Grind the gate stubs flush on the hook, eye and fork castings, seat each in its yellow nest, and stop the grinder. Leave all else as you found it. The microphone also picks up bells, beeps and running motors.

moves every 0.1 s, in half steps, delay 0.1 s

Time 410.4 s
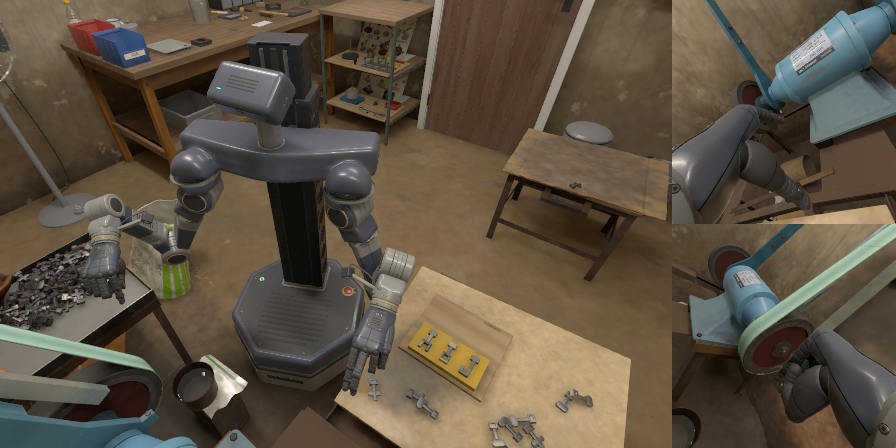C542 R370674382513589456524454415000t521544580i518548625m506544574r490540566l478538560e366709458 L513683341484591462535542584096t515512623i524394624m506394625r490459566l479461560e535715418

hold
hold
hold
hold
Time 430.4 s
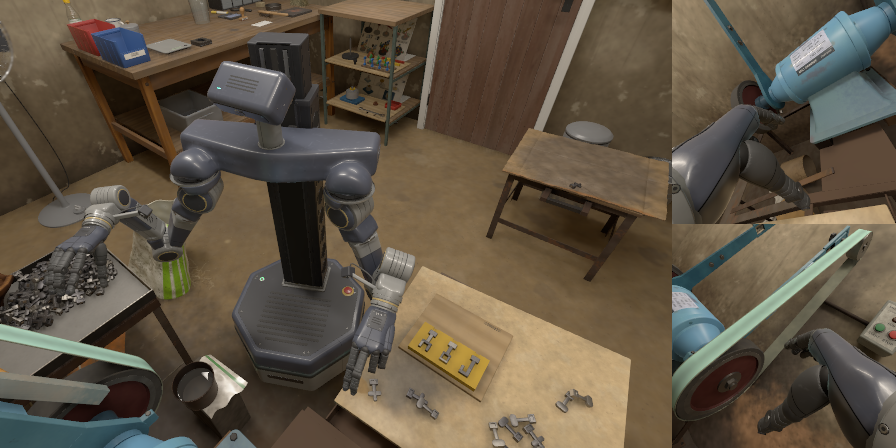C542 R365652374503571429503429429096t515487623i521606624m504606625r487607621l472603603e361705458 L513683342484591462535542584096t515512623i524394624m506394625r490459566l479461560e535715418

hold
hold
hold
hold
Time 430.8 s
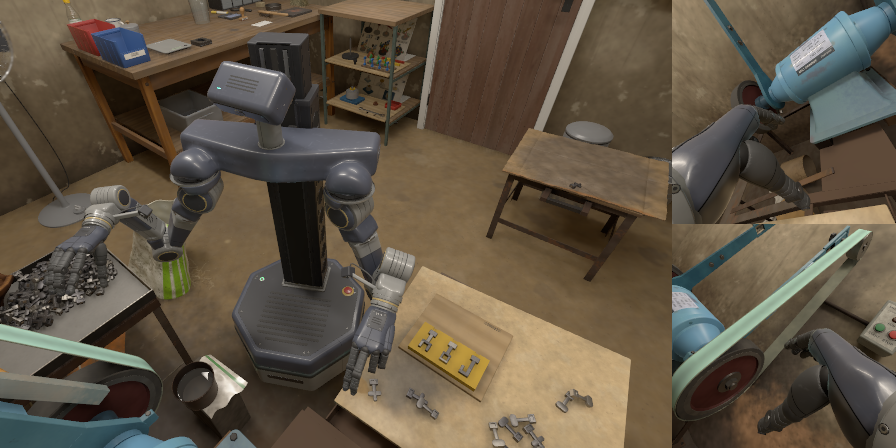C542 R365652374503571429503429429096t515487623i521606624m504606625r487607621l472603603e361705458 L513683342484591462535542584096t515512623i524394624m506394625r490459566l479461560e535715418

hold
hold
hold
hold
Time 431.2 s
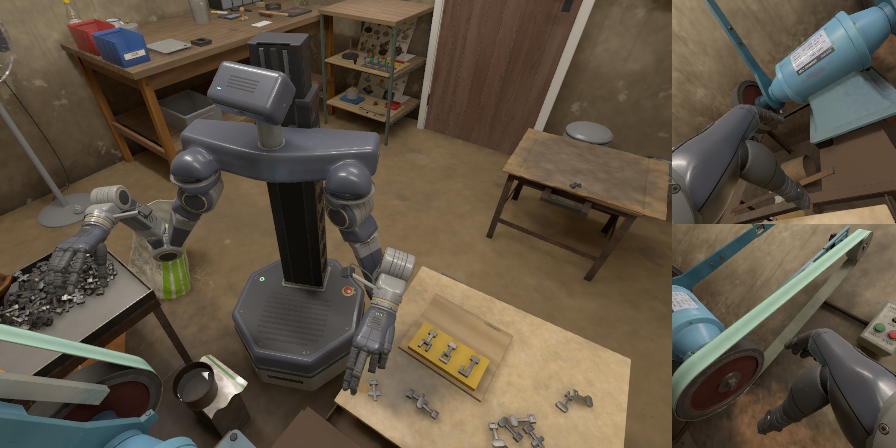C542 R365652374503571429503429429096t515487623i521606624m504606625r487607621l472603603e361705458 L513683342484591462535542584096t515512623i524394624m506394625r490459566l479461560e535715418

hold
hold
hold
hold
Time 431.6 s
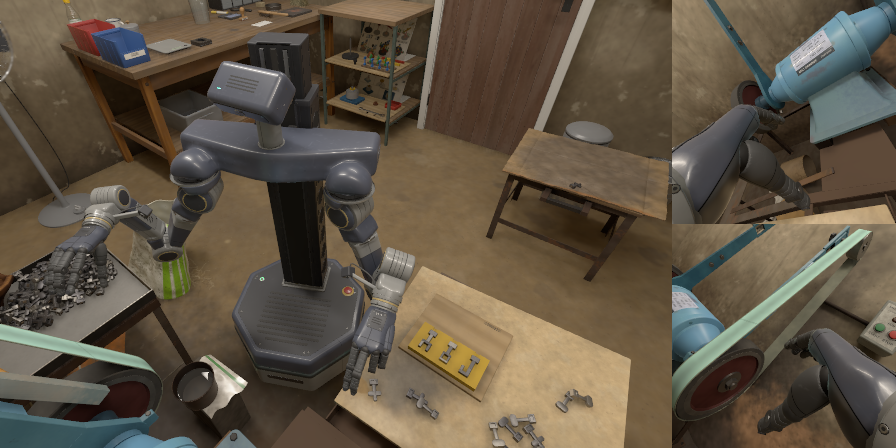C542 R365652374503571429503429429096t515487623i521606624m504606625r487607621l472603603e361705458 L513683342484591462535542584096t515512623i524394624m506394625r490459566l479461560e535715418

hold
hold
hold
hold
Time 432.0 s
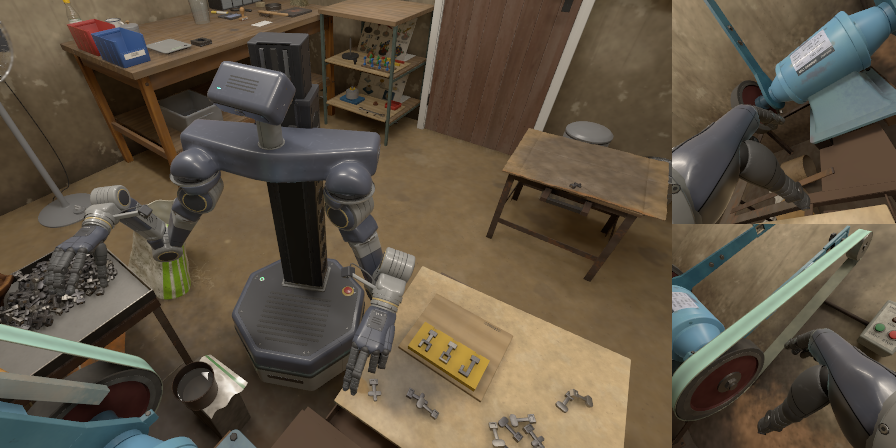C542 R365652374503571429503429429096t515487623i521606624m504606625r487607621l472603603e361705458 L513683342484591462535542584096t515512623i524394624m506394625r490459566l479461560e535715418

hold
hold
hold
hold
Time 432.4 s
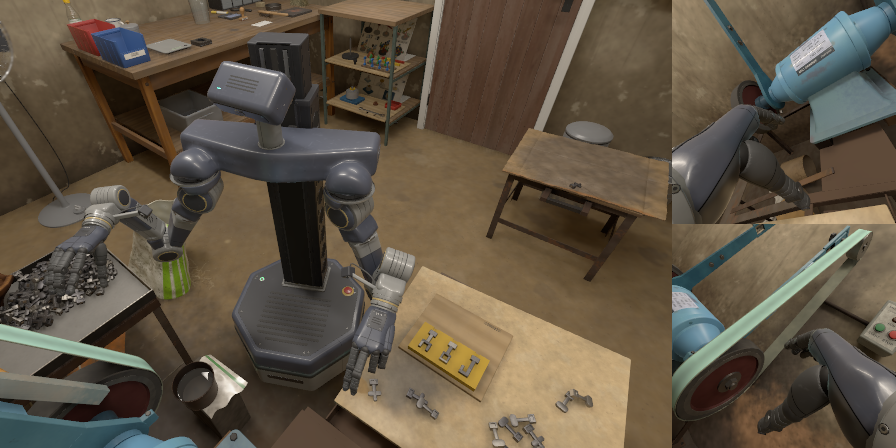C542 R365652374503571429503429429096t515487623i521606624m504606625r487607621l472603603e361705458 L513683342484591462535542584096t515512623i524394624m506394625r490459566l479461560e535715418

hold
hold
hold
hold
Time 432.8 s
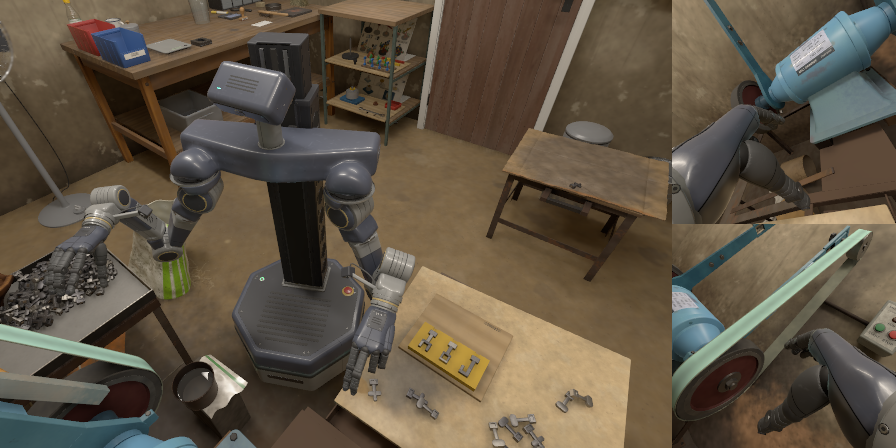C542 R365652374503571429503429429096t515487623i521606624m504606625r487607621l472603603e361705458 L513683342484591462535542584096t515512623i524394624m506394625r490459566l479461560e535715418

hold
hold
hold
hold
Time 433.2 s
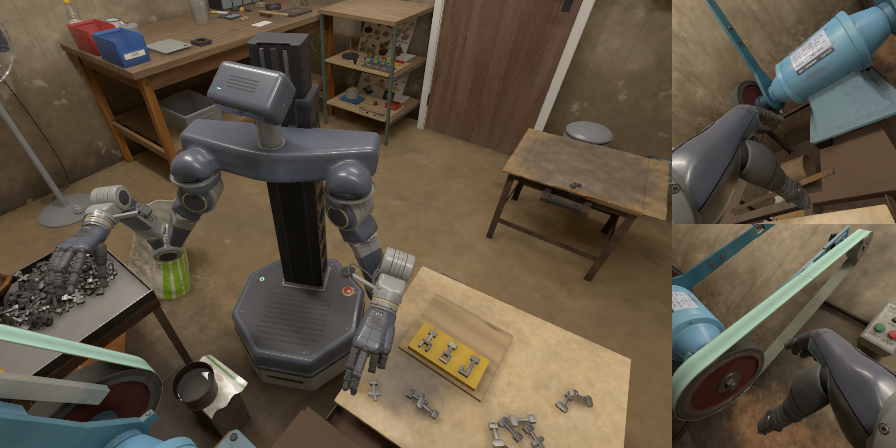C542 R365652374503571429503429429096t515487623i521606624m504606625r487607621l472603603e361705458 L513683342484591462535542584096t515512623i524394624m506394625r490459566l479461560e535715418

hold
hold
hold
hold
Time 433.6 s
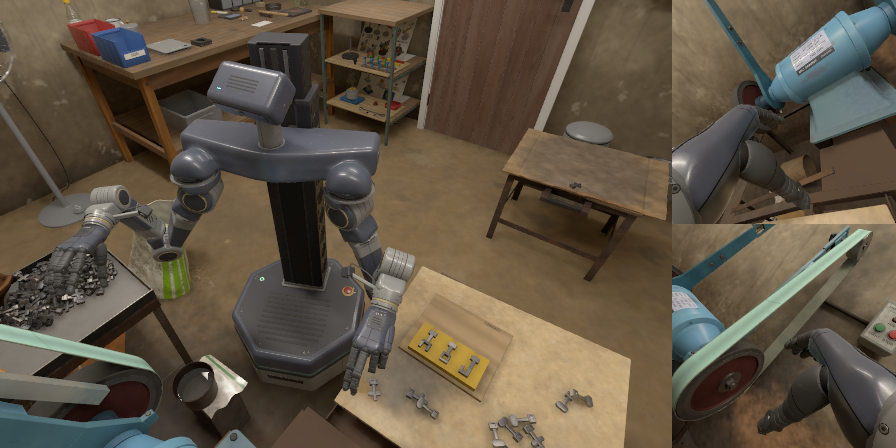C542 R365652374503571429503429429096t515487623i521606624m504606625r487607621l472603603e361705458 L513683342484591462535542584096t515512623i524394624m506394625r490459566l479461560e535715418

hold
hold
hold
hold
